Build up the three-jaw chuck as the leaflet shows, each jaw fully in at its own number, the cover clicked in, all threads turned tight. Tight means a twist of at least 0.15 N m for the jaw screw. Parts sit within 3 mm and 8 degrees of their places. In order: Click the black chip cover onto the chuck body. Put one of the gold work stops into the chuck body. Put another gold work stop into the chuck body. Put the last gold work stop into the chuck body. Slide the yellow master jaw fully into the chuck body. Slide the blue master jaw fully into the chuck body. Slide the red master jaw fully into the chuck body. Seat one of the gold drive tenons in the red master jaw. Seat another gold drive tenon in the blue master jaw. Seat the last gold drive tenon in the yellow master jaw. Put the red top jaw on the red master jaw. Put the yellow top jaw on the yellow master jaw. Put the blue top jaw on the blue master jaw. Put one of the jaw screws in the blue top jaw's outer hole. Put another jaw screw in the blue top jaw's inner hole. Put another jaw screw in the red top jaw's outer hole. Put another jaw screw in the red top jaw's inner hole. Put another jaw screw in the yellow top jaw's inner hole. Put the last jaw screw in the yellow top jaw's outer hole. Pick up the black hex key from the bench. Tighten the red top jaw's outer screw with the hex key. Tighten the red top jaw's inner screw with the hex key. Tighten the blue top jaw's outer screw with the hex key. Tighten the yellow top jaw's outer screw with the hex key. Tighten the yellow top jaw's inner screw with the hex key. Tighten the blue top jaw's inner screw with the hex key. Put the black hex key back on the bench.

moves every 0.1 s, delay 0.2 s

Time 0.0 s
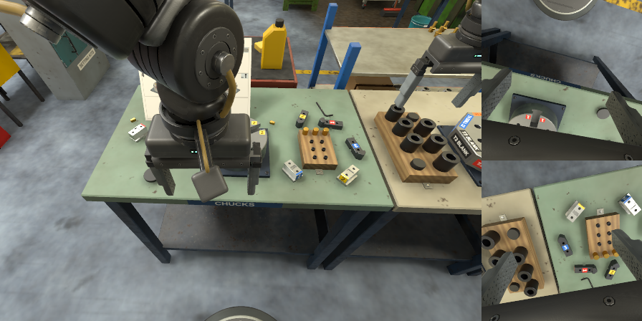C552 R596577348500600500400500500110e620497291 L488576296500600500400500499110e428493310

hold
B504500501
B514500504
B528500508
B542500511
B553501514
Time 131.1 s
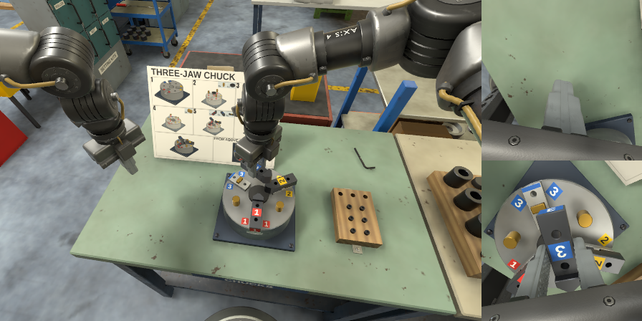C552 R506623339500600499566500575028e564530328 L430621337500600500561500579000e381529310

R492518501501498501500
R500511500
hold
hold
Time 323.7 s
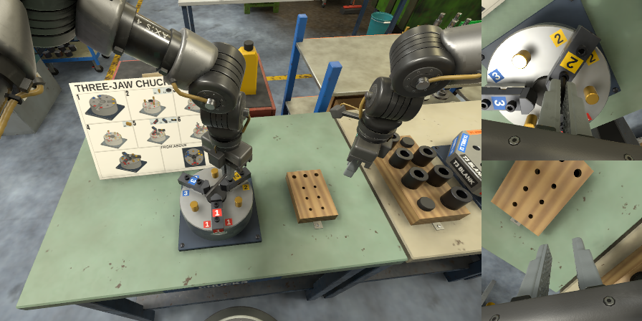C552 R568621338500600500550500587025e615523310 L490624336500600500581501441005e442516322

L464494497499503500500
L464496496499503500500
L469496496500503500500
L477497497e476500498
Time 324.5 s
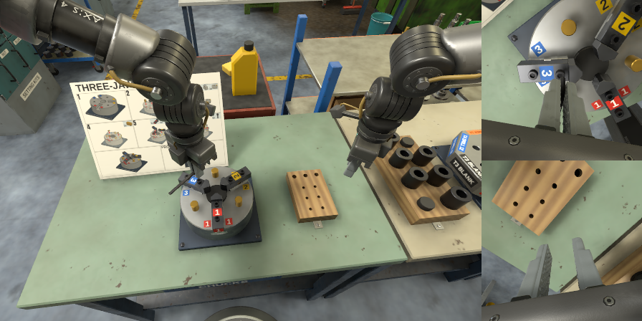C552 R568621338500600500550500587025e615523311 L471620334500600500576500436005e422514321

hold
hold
L500502500495498504500
L500504500490496508500
L500507501486496512500
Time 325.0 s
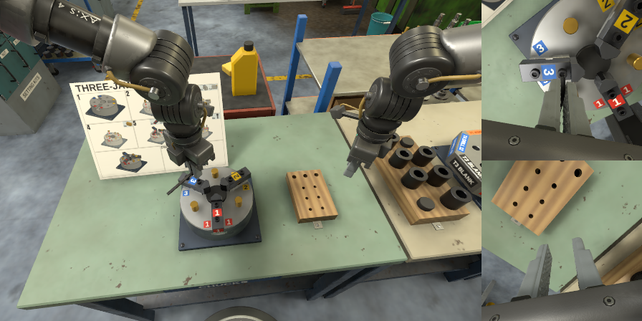C552 R568621338500600500550500587025e615523311 L471621334500600500576500436005e423514321

L502507502486498512500
L502506501491500508500
L501505500496500504500
L499503499
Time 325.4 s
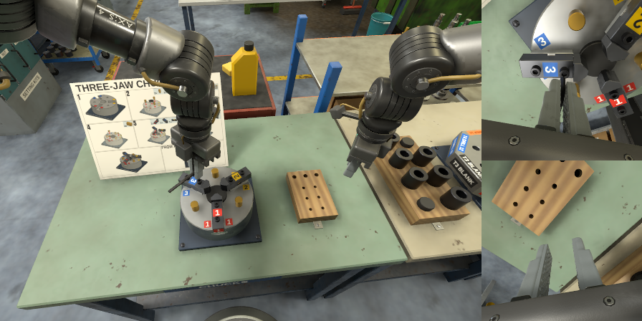C552 R568621338500600500550500587025e615523310 L471623334488598484579500439005e433517323

L499503499
L500502500
L501502501501500499500
L500502501505500496500
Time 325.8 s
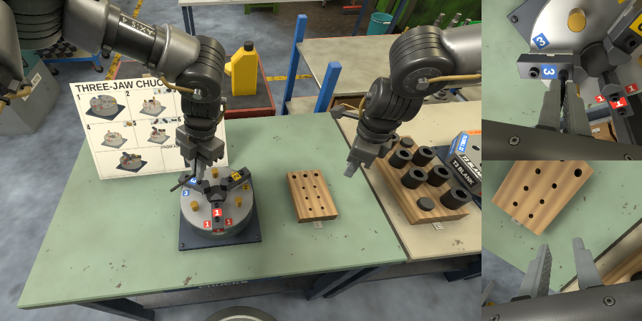C552 R568621338500600501550499587025e615523311 L471624334484597481579501439005e437519324

L499501500510500492500
L498501499513500490500
L498501499513500489500
L499502499509500492500
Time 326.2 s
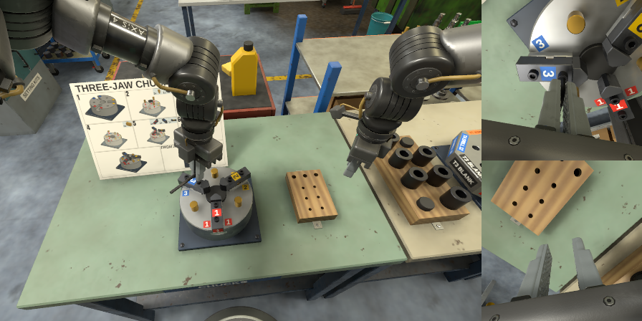C552 R568621338500600500550500587025e615523311 L471625334488598487579501439005e432518324

L499503499505500496500
L499503499502500499500
hold
hold
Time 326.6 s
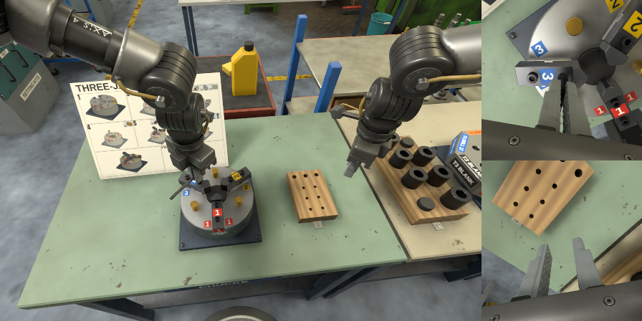C552 R568621338500600500550500587025e615523311 L471626334500600500579500439005e423518323

hold
L500501500500500500511
hold
hold
hold
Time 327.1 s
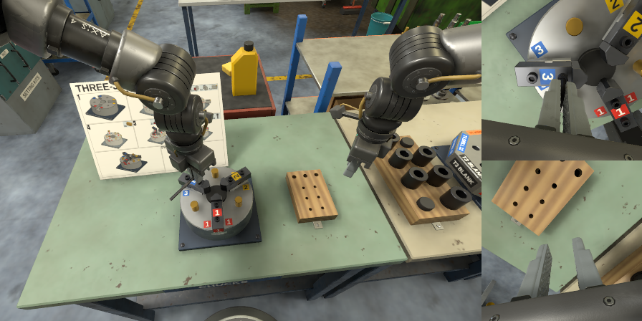C552 R568621338500600500550500587025e615523311 L471626334500600501579501439005e423518323

L501499501
L507497509
L516495515
L526496504
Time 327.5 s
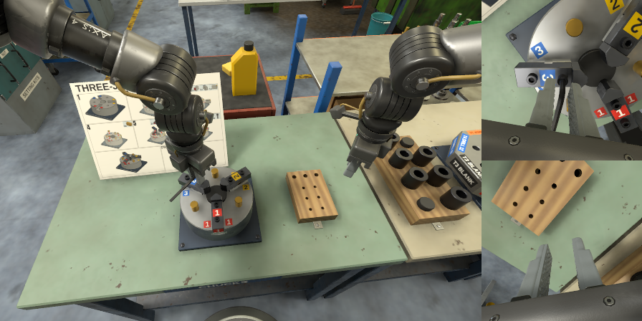C552 R568621338500600500550500587025e615523311 L471626334500600500579501439016e423518323

L529498485500501500484
L513499468e509496499
L489499463500500500500e490493497
L469499469e475492495
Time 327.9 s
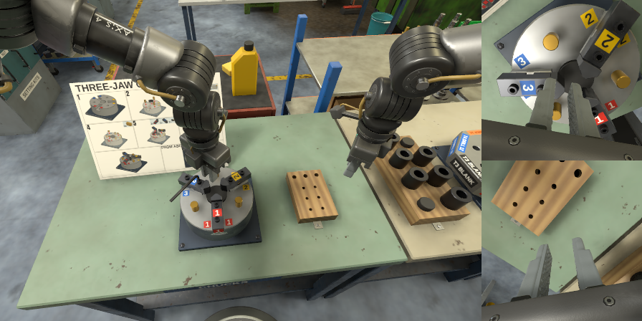C552 R568621338500600500550500587025e615523310 L480625331499600500579501438009e430518323

L464500480
L474500491
hold
L500500500
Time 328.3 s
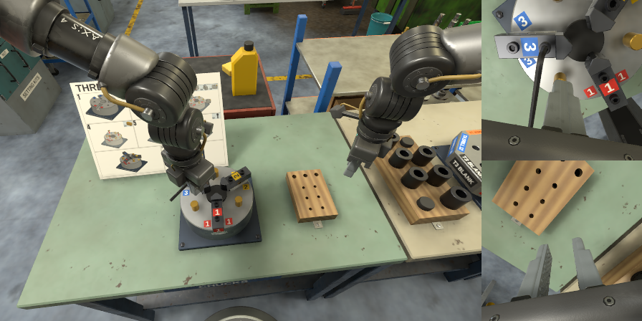C552 R568620338500600500550499587025e616523311 L469624323500600501579500439000e422516322

hold
hold
hold
L498500500
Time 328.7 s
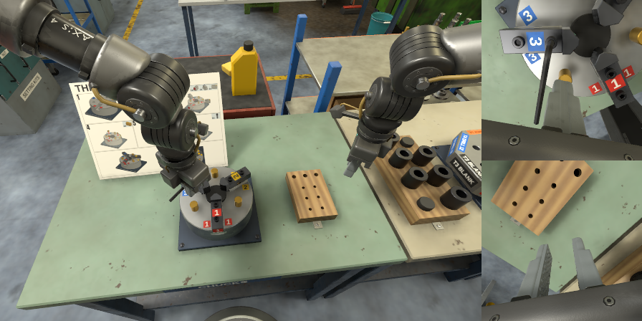C552 R568621338500600500550500587025e615523311 L468624322500600500579501438000e420516322

L498500500
hold
L500500500
hold
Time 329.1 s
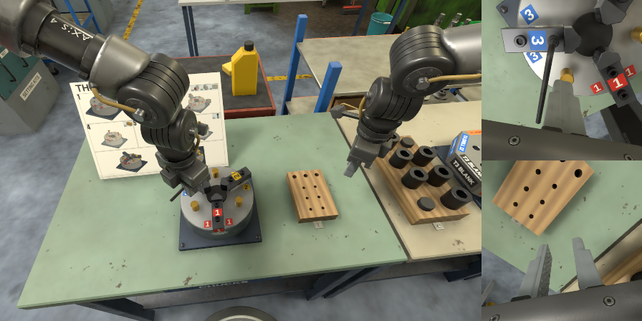C552 R568621338500600500550500587025e615523310 L468624322500600500579500438000e421516322

hold
L490500504
L481500511
L475500525
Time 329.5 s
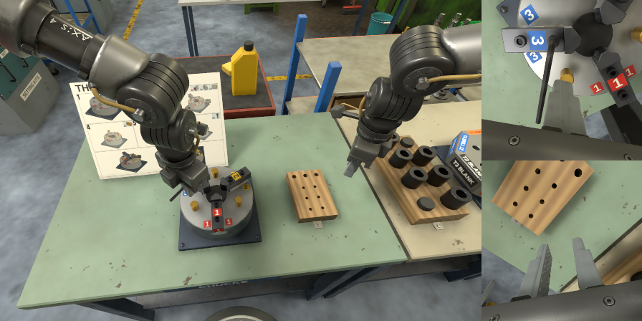C552 R568621338500600500550500587025e615523311 L468624323500600500579500438000e421516322

L478500537e478509499
L495501548500499500500e493514504
L518501550500497500500
L542500536500496500500
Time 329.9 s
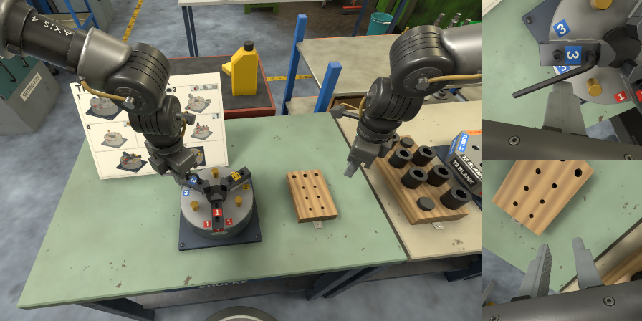C552 R568621338500600501550499587025e616523311 L460625335500600500579500439000e413519321

L556499512501495500500
L553500481501495500500
L537500457501496500500
L505500446500496500500
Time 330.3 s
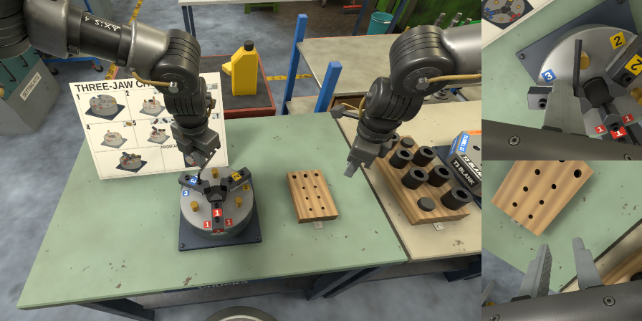C552 R568621338500600500550500587025e615523310 L477625342500600500583500444000e427522324

L477500449500496500500
L454500469500495500500e459494494
L444500493500496500500e449495491
L452500524500496500500e455498491
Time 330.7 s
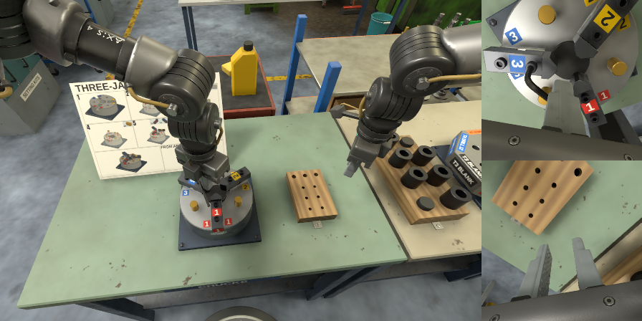C552 R568621338500600500550500587025e615523311 L473625324500600501586501448000e422521324

L468501545499496500500e472503495
L499501555499495500500e505505503
L526500550500495500500
L549500526501496500500
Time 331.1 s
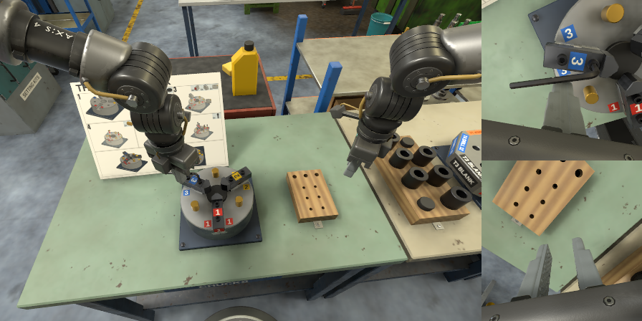C552 R568621338500600501550499587025e616523311 L460625335500600500588500453000e411521322

L557500499501496500500
L546500469500496500500
L526500450500496500500
L494500445500496500500e493495498
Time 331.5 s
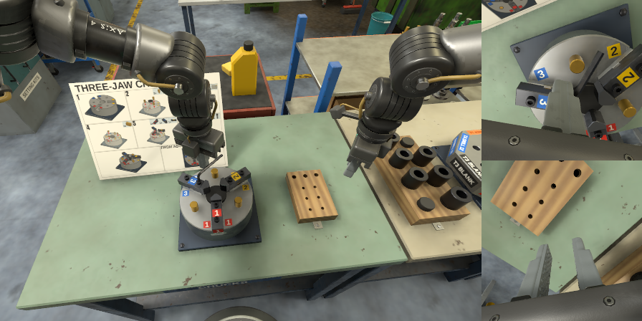C552 R568621338500600500550500587025e615523310 L479625340500600500591500459000e427524325

L468500455500496500500
L449500480500495500500
L444500506500495500500
L457500534500495500500
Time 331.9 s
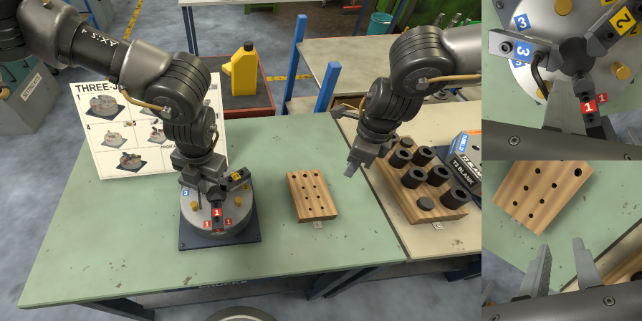C552 R568621338500600500550500587025e615523311 L471625324500600501593500464000e420523324

L479500551499496500500
L511500553500496500500e518503505
L537500542500496500500
L555500515500496501500
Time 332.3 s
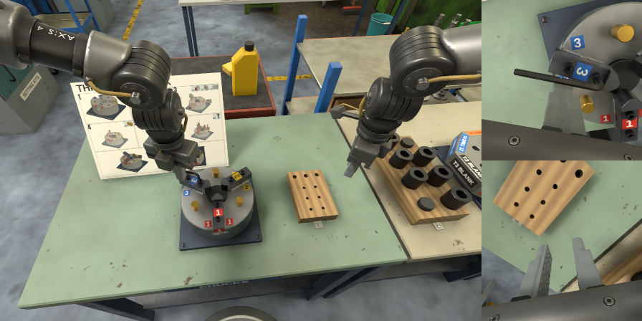C552 R568621338500600501550499587025e616523311 L461625337500600500595500469000e410524322

L556500487500496501500
L538500460501496500500
L513500447501496499500
L482500448501495499500e481496497
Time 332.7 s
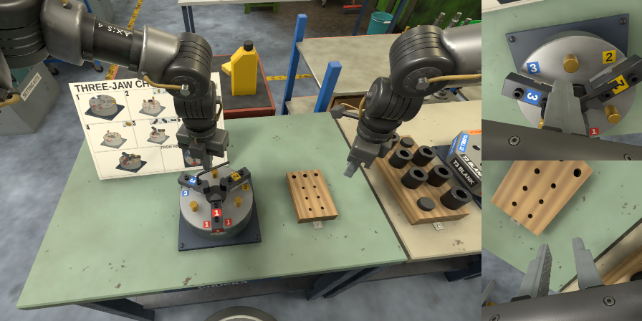C552 R568621338500600500550500587025e615523310 L479625341499600500597501474000e426525325

L458501462500495500500e462496495
L445501490499495500500e449496491
L447500517499496500500
L466500543499496500500
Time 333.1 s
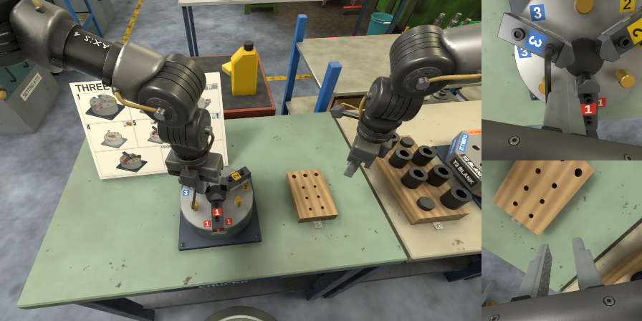C552 R568621338500600500550500587025e615523311 L469626324500600501598500481000e417525324

L491500554500496500500
L523501549500496501500
L545500532500496501500
L557500503500496500500
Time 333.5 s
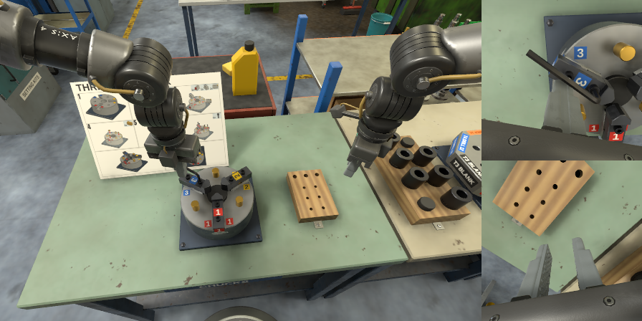C552 R568620338500600500550499587025e616523310 L463626342500600500599500487000e413526323

L551500476501495500500e541501505
L529500453501496500500e519499502
L503499445501496500500e501495499
L482500454
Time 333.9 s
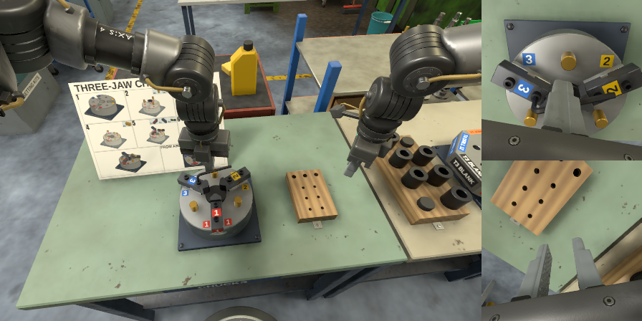C552 R568621338500600500550500587025e615523310 L480626339499600500600501492000e426527326

L474500470
L480501486
hold
L499500499499500500500
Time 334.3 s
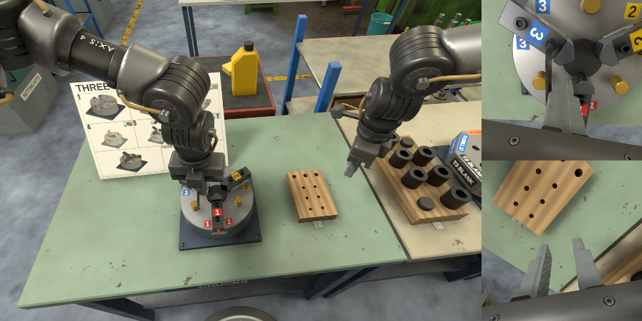C552 R568621338500600500550500587025e616523311 L474626323500600501600500495000e422526325

hold
hold
hold
hold
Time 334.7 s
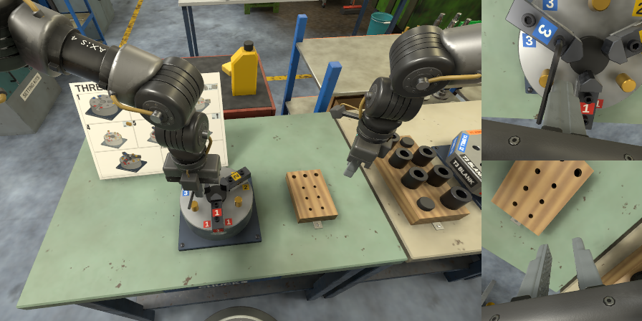C552 R568621338500600500550500587025e615523311 L474626323500600500600500495000e420526325

hold
hold
L508497499
L513493498500500500518
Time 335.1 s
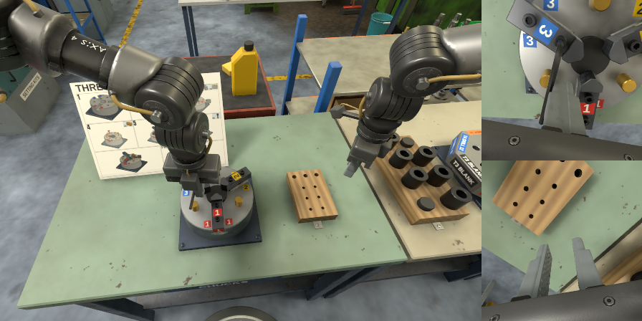C552 R568621338500600500550500587025e615523310 L474626323500600500600500495000e421526325

L511486499
L503482502
L492485513502501500500
L485493523504502500500
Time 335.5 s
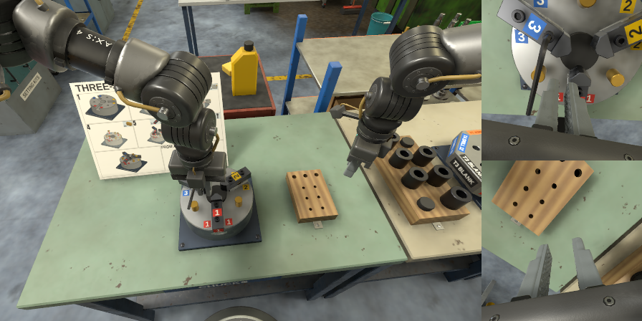C552 R568621338500600500550500587025e615523310 L477622322500600500600500495016e423525325

L483501527505502500500
L485505525504502500500
L491510515
L497514506
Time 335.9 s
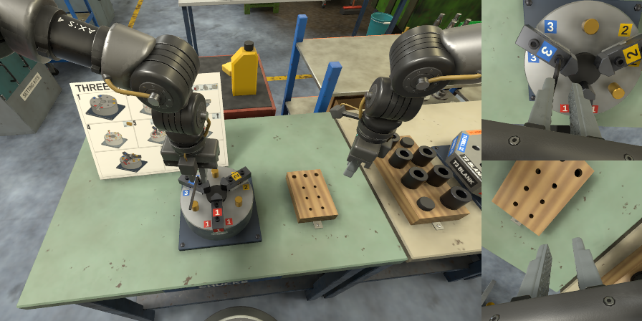C552 R568621338500600500550500587025e615523310 L472620331500600505600500492018e418523324

L500515500
L500513499
L500508500
L500504500
